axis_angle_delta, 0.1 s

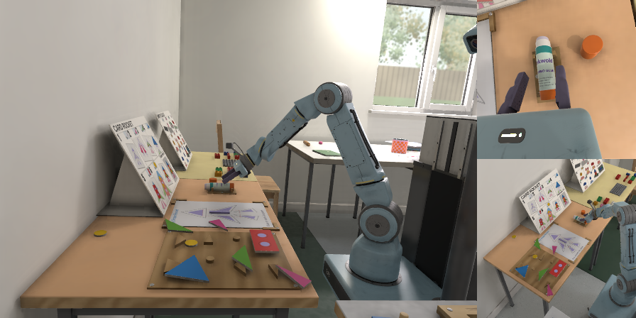R 539 -297 48, 79 2 -61, 3 -100 1, 47. Base. Camera 571 870 349, -7 -98 -19, -100 6 6

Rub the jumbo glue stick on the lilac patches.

position: 0.6 0.6 -1.6; rotation: 0.96 0.19 0.18 0.4
base: 0.0 0.0 0.0
